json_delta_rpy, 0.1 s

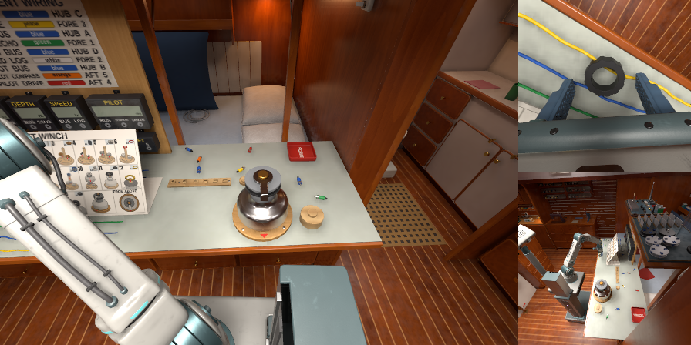R 516 -286 36, 1 0 -100, 78 63 1, 75. Base. Head -89 43. Camera -75 67 653, 2 -73 -68, -100 -2 0

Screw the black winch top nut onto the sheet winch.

{"arm": {"position": {"x": 0.8, "y": 0.2, "z": -6.4}}}
